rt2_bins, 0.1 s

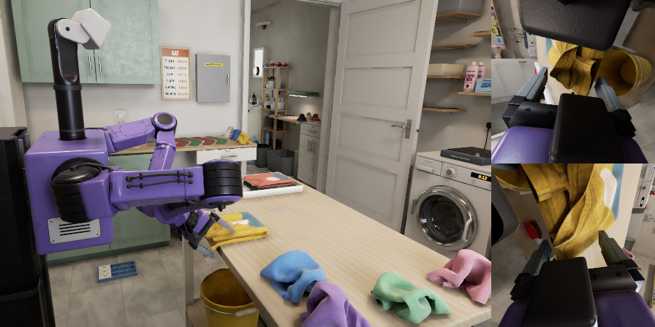R 449 -54 844, 76 0 -65, 65 0 76, 94. L 436 71 859, 88 0 -47, -47 0 -88, 94. Base. Camera 109 -996 1357, 40 88 -24, 91 -40 2

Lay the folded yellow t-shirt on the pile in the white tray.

0 128 128 128 128 128 128 0 128 128 128 128 128 128 1 128 128 128
